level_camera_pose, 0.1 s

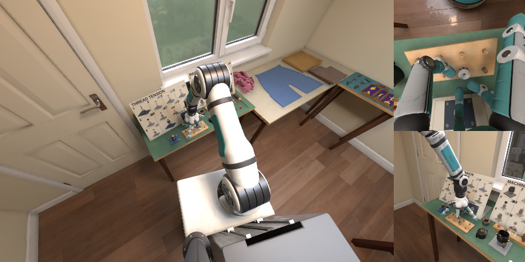R -32 859 608, 0 100 0, -88 0 48, 32, tips 0 -24 133, 111 -36 131, 14 20 133, -14 20 133, -113 -37 129. Camera 906, 0 84 55, 100 0 0
R492715402500600500412500548032t500500500i500500500m500500500r500500500l500500500

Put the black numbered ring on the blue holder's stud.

R491716401500600500412500548032i502500498r500499500
